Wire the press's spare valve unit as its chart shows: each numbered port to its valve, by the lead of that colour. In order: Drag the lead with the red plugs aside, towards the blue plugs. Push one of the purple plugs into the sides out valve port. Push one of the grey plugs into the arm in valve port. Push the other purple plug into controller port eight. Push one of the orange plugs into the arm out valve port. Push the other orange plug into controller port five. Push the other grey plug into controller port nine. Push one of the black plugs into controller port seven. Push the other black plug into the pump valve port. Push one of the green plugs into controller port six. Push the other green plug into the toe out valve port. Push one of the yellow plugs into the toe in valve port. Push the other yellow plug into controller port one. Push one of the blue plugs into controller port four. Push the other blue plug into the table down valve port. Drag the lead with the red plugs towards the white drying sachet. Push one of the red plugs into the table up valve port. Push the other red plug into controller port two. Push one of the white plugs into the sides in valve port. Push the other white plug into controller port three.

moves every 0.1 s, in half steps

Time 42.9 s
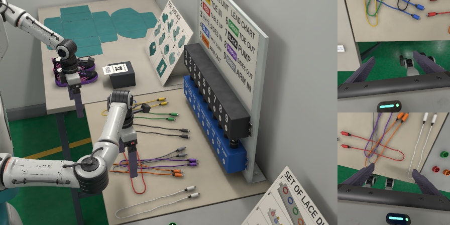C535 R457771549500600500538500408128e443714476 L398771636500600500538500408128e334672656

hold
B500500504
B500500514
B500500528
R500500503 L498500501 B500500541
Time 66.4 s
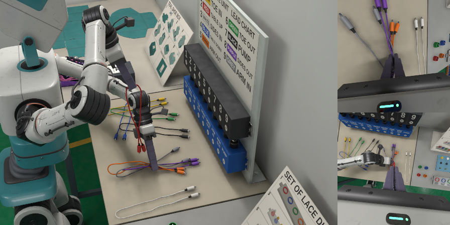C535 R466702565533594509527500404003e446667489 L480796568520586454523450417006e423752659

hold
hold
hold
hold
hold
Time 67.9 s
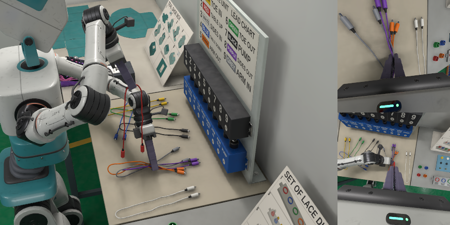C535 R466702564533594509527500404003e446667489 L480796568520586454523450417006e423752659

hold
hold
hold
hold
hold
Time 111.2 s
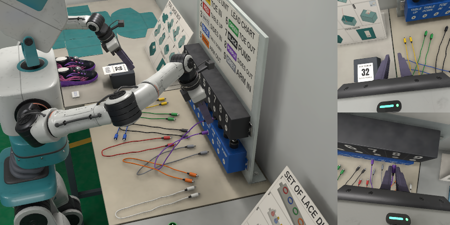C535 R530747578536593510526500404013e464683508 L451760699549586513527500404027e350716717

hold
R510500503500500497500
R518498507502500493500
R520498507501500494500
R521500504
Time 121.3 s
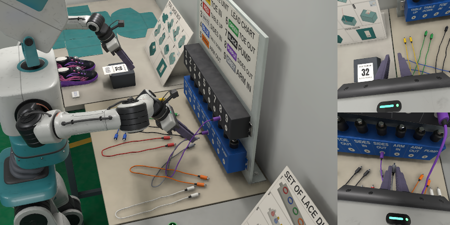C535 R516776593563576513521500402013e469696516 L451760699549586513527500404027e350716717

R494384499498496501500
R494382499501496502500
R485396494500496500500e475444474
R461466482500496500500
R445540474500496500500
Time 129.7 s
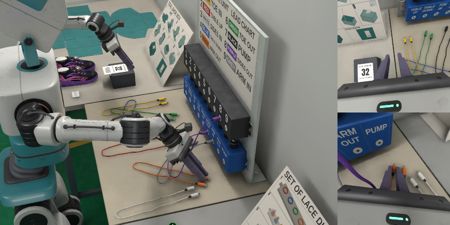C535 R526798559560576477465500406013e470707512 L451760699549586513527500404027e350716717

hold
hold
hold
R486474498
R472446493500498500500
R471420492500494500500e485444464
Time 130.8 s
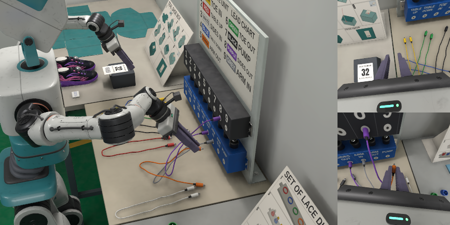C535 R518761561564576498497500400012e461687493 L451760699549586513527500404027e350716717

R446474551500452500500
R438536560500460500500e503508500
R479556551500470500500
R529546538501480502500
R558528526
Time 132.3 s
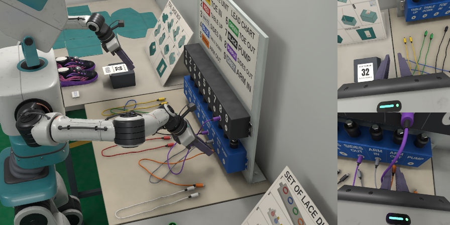C535 R532784578562577517526500404012e468699503 L452760699548586513527500404027e350716717

R500508500
hold
hold
R504498499502500499500
R508498501500500497500
R515498504500500497500
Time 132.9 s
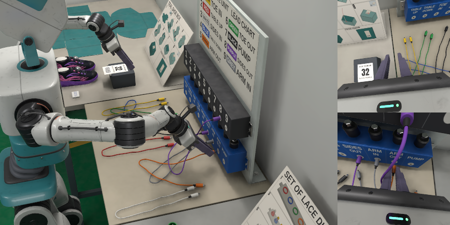C535 R533784579563576517526500404012e468700504 L451760699548586513527500404027e350716717

R519498505500500497500
R519500505500500497500
R521500504502500496500
R526500505502500496500
R529498505501500494500
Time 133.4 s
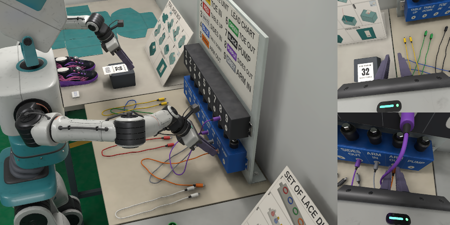C535 R536785580563575518527500404012e468701505 L451760699549586513527500404027e350716717

R529496505
hold
R522496503
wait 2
R510496500500500497500
R499498498500500500500
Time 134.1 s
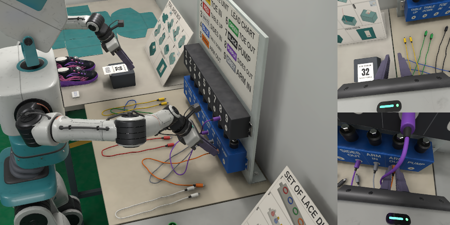C535 R536785580563576518527500404012e468701506 L451760699548586513527500404027e350716717

R496498498
hold
hold
R496498498500500500514
hold
hold
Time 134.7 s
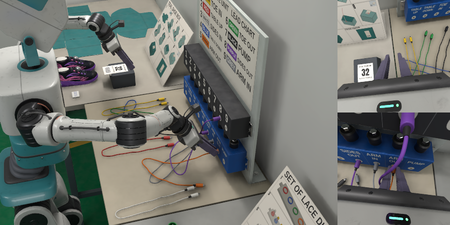C535 R536785580563575518527500404026e468701505 L452760699548586513527500404027e350716717

hold
hold
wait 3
R500500503
hold
hold
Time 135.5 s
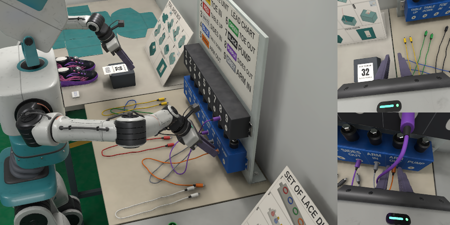C535 R536784580564575518527500404026e468700505 L451760699548586513527500404027e350716717

hold
R475482494
R448462487
R419460479e480468460
R395470471498502501500
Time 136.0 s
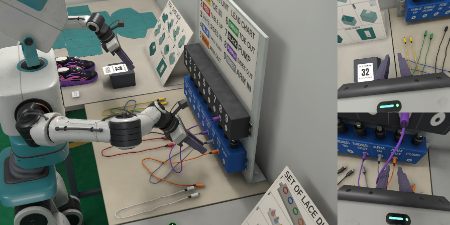C535 R525778577564575518527500404026e465696499 L451760699549586513527500404027e350716717

R386472469
R392468464500506503500
R444452450500518503500
R505444434498528501500
R546476415500534503500e477492467
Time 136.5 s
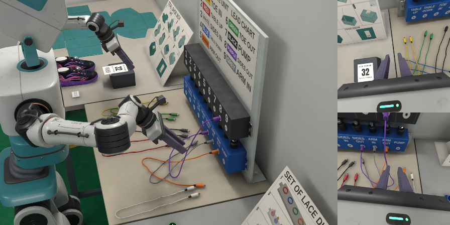C535 R508766562565576508512500401026e458691487 L451760699549586513527499404027e350716717

R558520408500538503500e489510476
R542570436498534501500e516528511
R517602472498528501500e534542535
R502596493500518500500e532540539
R499570498e519534525
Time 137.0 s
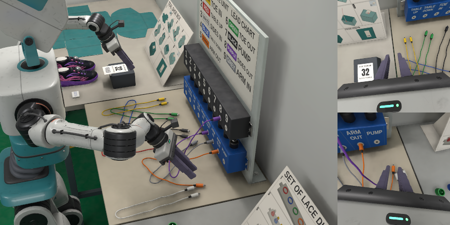C535 R516786550564577491487500401026e462698490 L452760699548587513527500404027e350716717

R499536498
R498512501
hold
hold
R525508496500494500495
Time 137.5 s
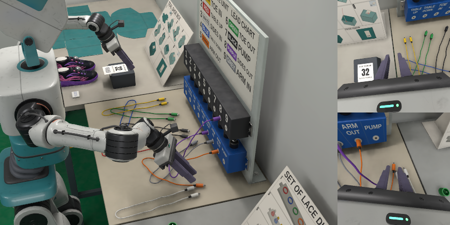C535 R516790550564577492488500401026e463701491 L451760699549586513527500404027e350716717

R546520495500486500494e494526482
R539534495500488500500e498534487
R518540497500494500500e503528500
R496530501e504518505
R484518502e501512502
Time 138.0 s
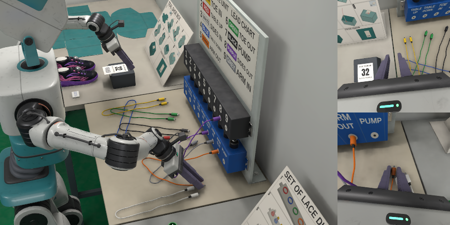C535 R522798550564577496494500400020e463707490 L452760699548586513527500404027e350716717

R488508501
hold
hold
hold
hold
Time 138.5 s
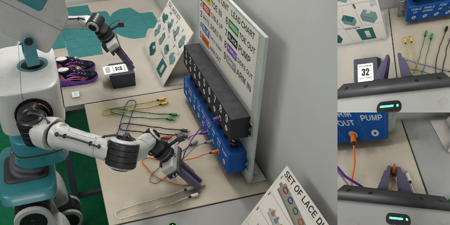C535 R521798550564576496494500400020e463708490 L451760699548586513527500404027e350716717

hold
hold
R499502498
R499502498501498502480
hold
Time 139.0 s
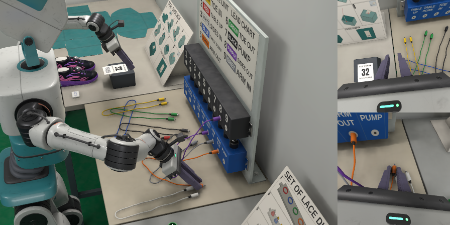C535 R521798550564577497495501400020e463708489 L451760699549586513527500404027e350716717

R499502498
hold
hold
hold
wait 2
R498470501
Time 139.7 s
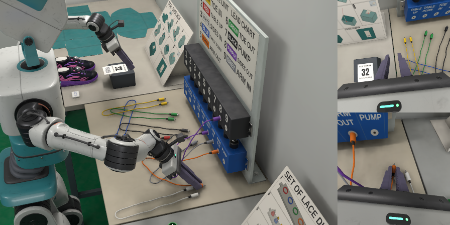C535 R521798549564577497495500400013e463708489 L451760699549586513527500404027e350716717

R498436501500498500500
R498410501500496500500
R498396501500494500500
R500386503498492501500
R498382511499492498500
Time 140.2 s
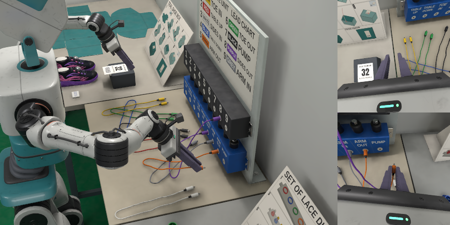C535 R520774550564577500500500400013e457697481 L452760699549586513527500404027e350716717

R493394538500490500500e490448507
R489412568500488500500
R485438599499486498500
R480462613500488500500
R478472620500490500500
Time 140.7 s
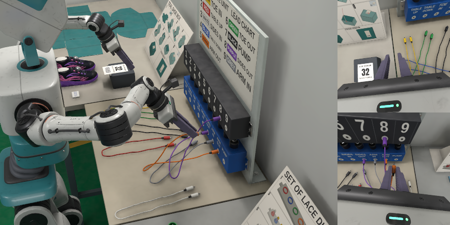C535 R516752570564577507511500401013e460685493 L451760699548586513527500404027e350716717

R479474621500488500500e527472598
R479476621500488500500e518474597
R478474620502488499500e513482596
R480474619502488499500e506486594
R486478614502488499500
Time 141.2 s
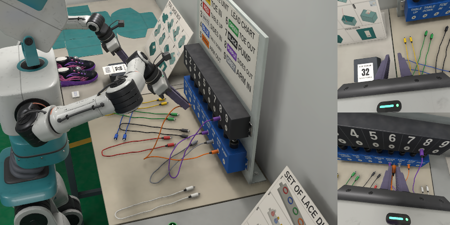C535 R510745604563577513521499402013e464679521 L451760699548586513527500404027e350716717

R507488598502490499500
R530500575
R544508545503496500500
R547512519
R532508506
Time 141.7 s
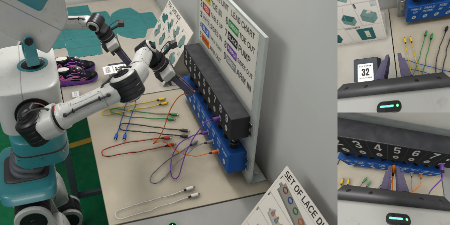C535 R517745622561577517526500404013e465683536 L452760699548586513527500404027e350716717

hold
R502500499
hold
hold
hold
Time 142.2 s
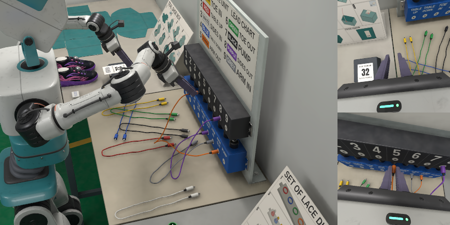C535 R518746622562577517527500404013e465684536 L451760699548586513527500404027e350716717

hold
hold
R508498501499500496500
R518496504501500492500
R522498506
R521500504
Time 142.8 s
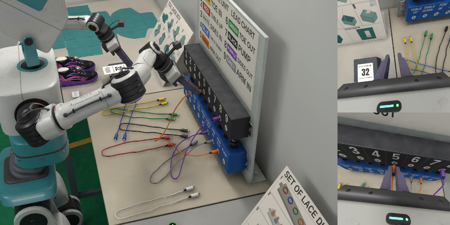C535 R521745622565574518526500404013e465684537 L451760699548586513527500404027e350716717

R521500504500500497500
R522500506502500496500
R525496506502500493500
R528496507
R528496507
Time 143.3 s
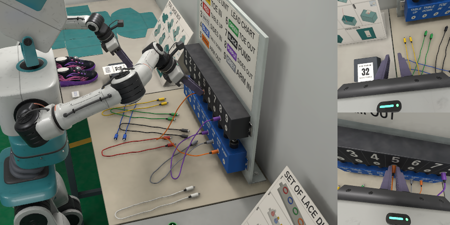C535 R524746623565574518526500404013e466686539 L451760699549586513527500404027e350716717

R522496506
hold
hold
hold
hold
R508496501502500496500
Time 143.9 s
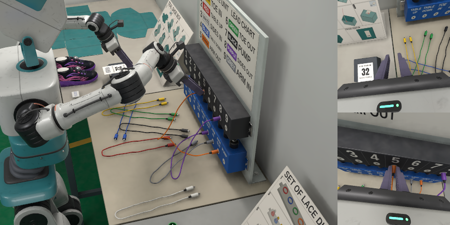C535 R525746623565574517526500403013e466686539 L451760699549586513527500404027e350716717

R497498500502500499500
R494498499
R496498501500500500500
hold
hold
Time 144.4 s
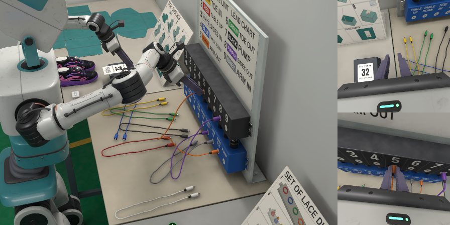C535 R525746623565574517526500403013e466685539 L452760699548586513527500404027e350716717

R497498500500498500513
hold
hold
R494498499
hold
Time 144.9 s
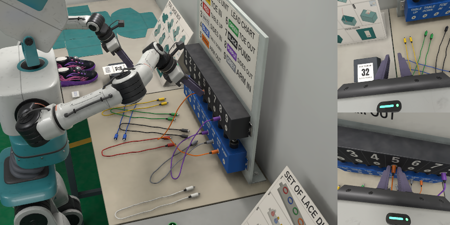C535 R524746623565574518527500404022e466685538 L452760699548586513527500404027e350716717

hold
hold
hold
R478480494
R450462488
R425458474500500503500
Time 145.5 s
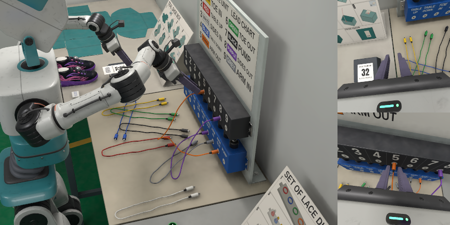C535 R521743622565574518527500404026e465682536 L452760699548586513527500404027e350716717

R421468462498496504500
R474500442496484511500
R531538431493474520500
R544582446491470524500
R527612472490470523500
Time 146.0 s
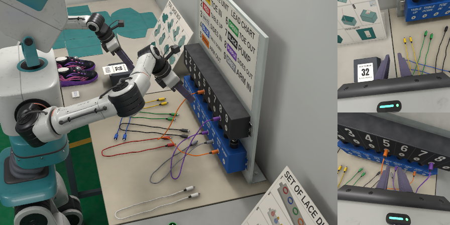C535 R515746608551582524543500410026e466684518 L452760699549586513527500404027e350716717

R506626491489470521500
R496626498489472518500e516558508
R494622499489476516500e513554518
R494614499490480513500
R496592498493486508500
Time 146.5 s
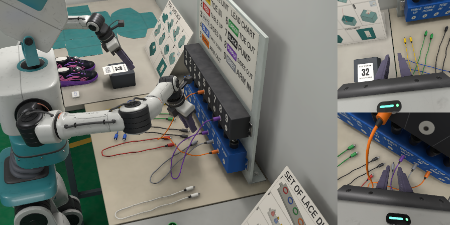C535 R515780607530592525564500423026e471701521 L452760699549586513527500404027e350716717

R497566500
R500534500
R500512500500500500500
hold
hold
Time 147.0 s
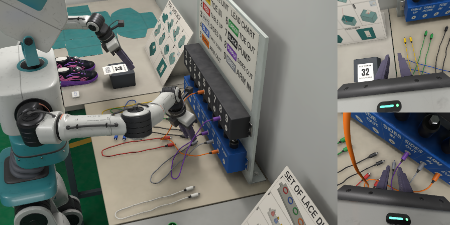C535 R515789607528593525566500425026e471706522 L451760699549586513527500404027e350716717

hold
R500504500
R504520505498500501500
R508540511497500502500
R512546516
R512538513
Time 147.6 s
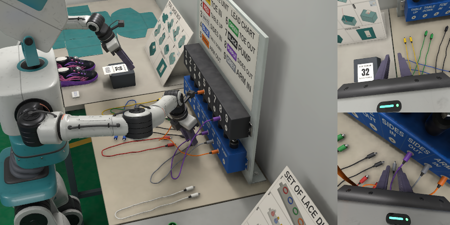C535 R516796609527593523566500425026e472710526 L452760699548586513527500404027e350716717

R508520507
R503506500
hold
hold
R500472500
